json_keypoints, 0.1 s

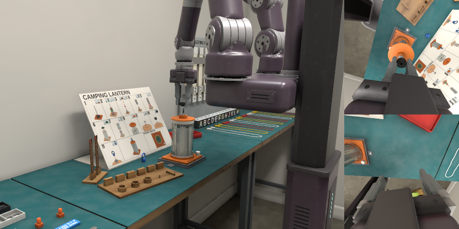R 339 -299 217, -1 0 -100, 27 -96 0, 94. L 342 -35 239, 1 0 -100, 96 27 1, 27. Base. Camera -304 978 407, 56 -81 -18, -82 -57 2
{"right": {"points": [339.7, -298.8, 337.5, 323.4, -243.8, 217.7, 353.9, -353.7, 217.3]}, "left": {"points": [341.3, -35.2, 359.3, 364.6, -28.5, 239.4, 319.6, -41.2, 239.1]}, "base": [0.0, 0.0, 0.000]}

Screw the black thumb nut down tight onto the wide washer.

{"right": {"points": [339.5, -298.8, 337.5, 323.3, -243.9, 217.6, 353.7, -353.7, 217.4]}, "left": {"points": [342.1, -39.0, 355.5, 360.7, -33.6, 235.6, 325.2, -43.7, 235.3]}, "base": [-0.1, -0.2, 0.000]}
